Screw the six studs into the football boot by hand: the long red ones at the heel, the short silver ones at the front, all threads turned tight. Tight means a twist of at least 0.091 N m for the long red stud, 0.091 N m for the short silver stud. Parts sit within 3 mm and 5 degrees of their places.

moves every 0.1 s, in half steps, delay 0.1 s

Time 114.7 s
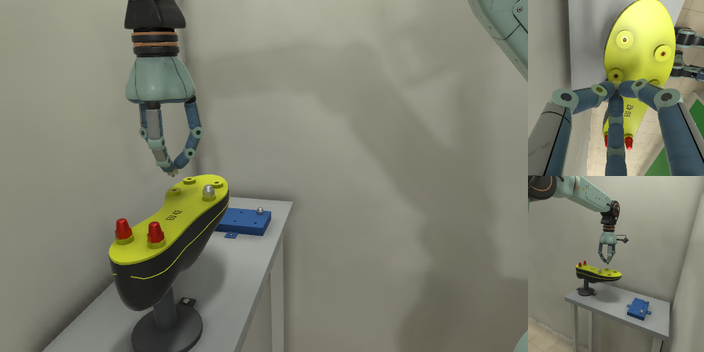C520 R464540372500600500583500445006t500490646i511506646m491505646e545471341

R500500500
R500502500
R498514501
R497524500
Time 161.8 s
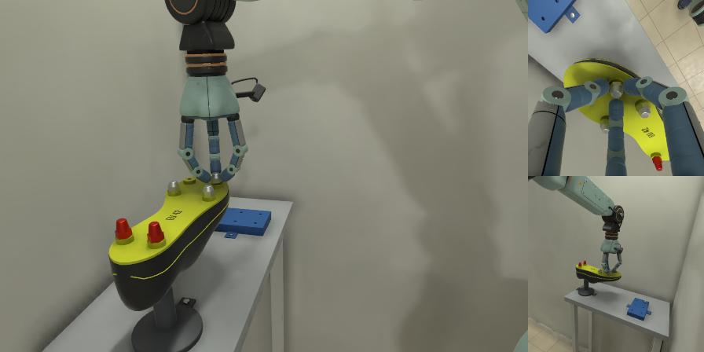C520 R479546379500600500534500406018t500483647i515509647m486508647e555464340

R500500500500390500500t500506500i495497500m505497500
R500500500500432500500t500502499i498498499m502499499
R500502500500476500500t500505497i493495495m508497495
Ri493495495
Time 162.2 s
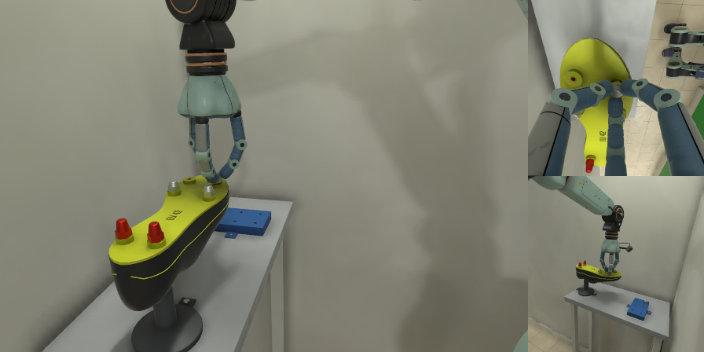C520 R479546379500600500577500436010t500488647i511507647m488506647e555464340

R500500500t500506497i492495496m509496496
R500500500500510500500m507497497
R500500500500550500500
R500502500500594500500
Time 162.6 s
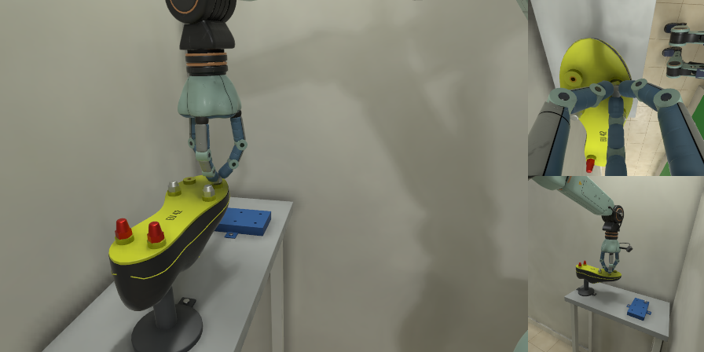C520 R479546379500600500566500425008t500488646i511506646m490506646e555464340

R500502500500616500500m506496497
R500502500500620500500
R500502500500618500500
R500502500500618500500
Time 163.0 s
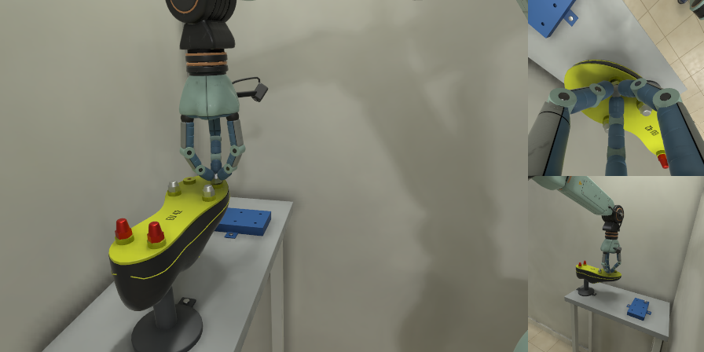C520 R479546379500600500483500401008t500488646i511505646m490506646e555464340

R500502500500618500500
R500502500500620500500
R500502500500618500500
R500502500500620500500
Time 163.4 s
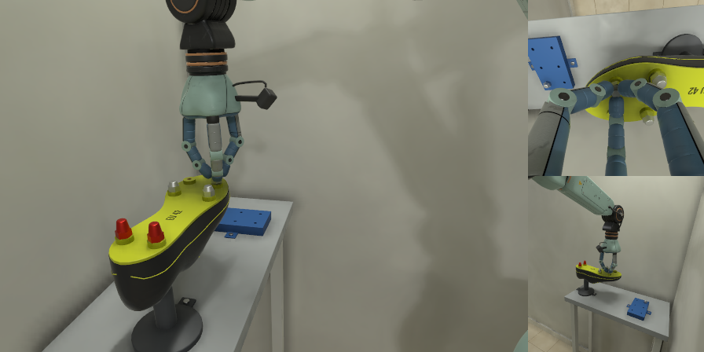C520 R479546379500600500413500452008t500488646i511505646m490506646e555464340

R500502500500620500500
R500502500500618500500t500506498i492498497m505495497
R500502500500618500500
R500502500500618500500
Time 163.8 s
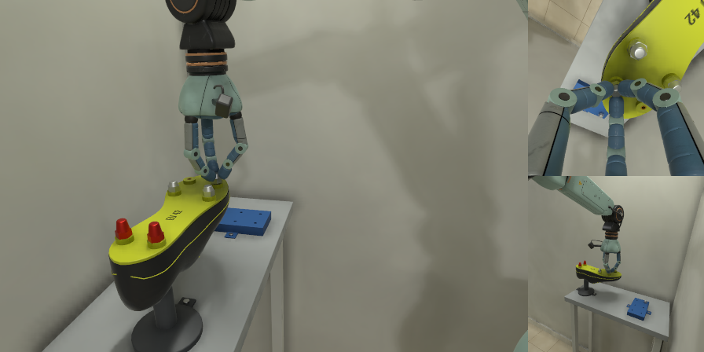C520 R479546379500600500404500528008t500488646i510505646m490506646e555464340

R500502500500618500500
R498502501501620502500
R498504501501620502500
R500504500498618501500
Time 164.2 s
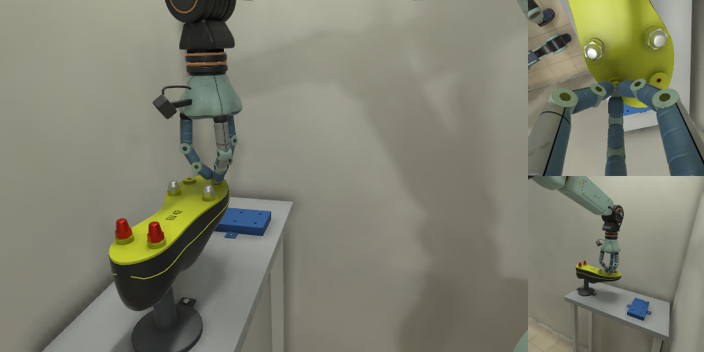C520 R479546379500600500473500596007t500489647i510505647m490506646e555464340

R500502500498618501500
R500502500500618500500
R500504500500620500500
R500504500500620500500
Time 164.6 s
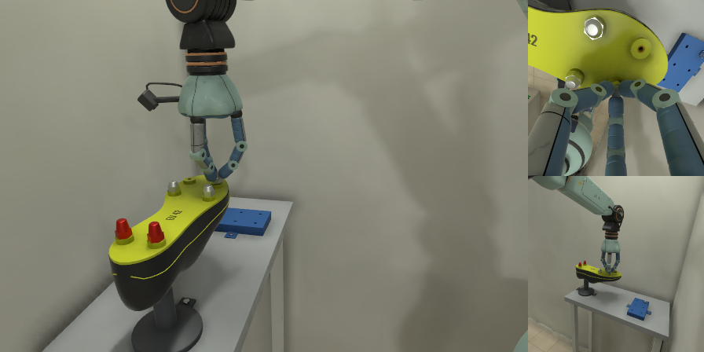C520 R479546379500600500559500581007t500489647i510506647m490506646e555464340

R500502500500618500500
R500504500500618500500
R500504500500620500500
R500504500500612500500t500504498i494498497m504496498
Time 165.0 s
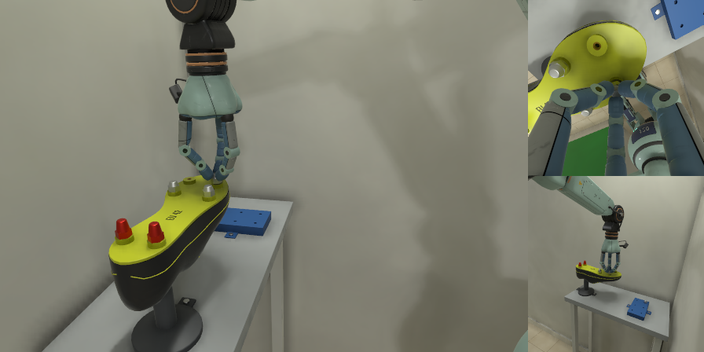C520 R479546379500600500600500505007t500489647i510506647m490506646e555464340

R500504500500568500500t500502499i498499499m501499499
R500502500500514500500t500499500i501501500m499501500
R500502500500452500500t500497500i503502500m497502500
R500502500500404500500t500495500i504503500m496502500
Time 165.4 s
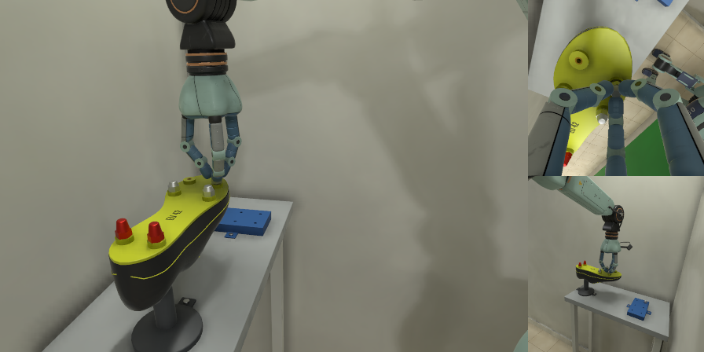C520 R479546379500600500600500490010t500487647i511507647m488507646e555464340

R500502500500384500500
R500502500500380500500t500497500m498501500
R500500500500382500500
R500500500500380500500
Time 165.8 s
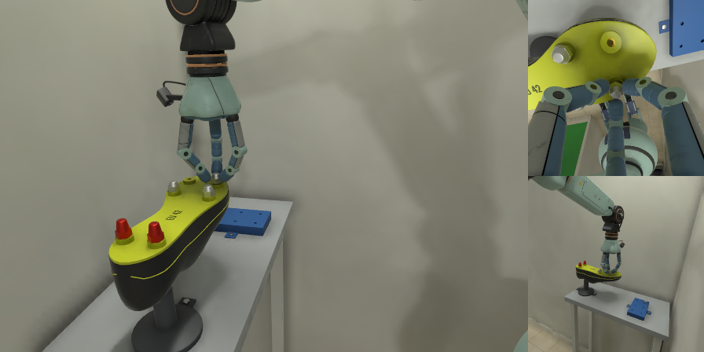C520 R479547379500600500570500571018t500483647i515509647m486508646e555464340

R500500500500380500500
R500500500500380500500
R500500500500384500500
R500500500500382500500
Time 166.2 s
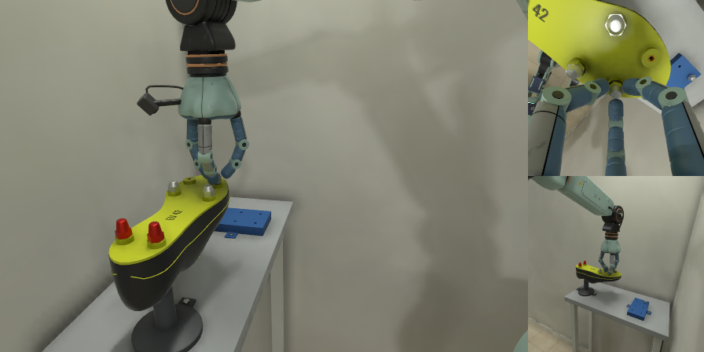C520 R479547379500600500488500599018t500483647i515509647m485508646e555464340

R500500500500380500500
R500500500502382499500
R500500500502382499500
R500500500499382498500
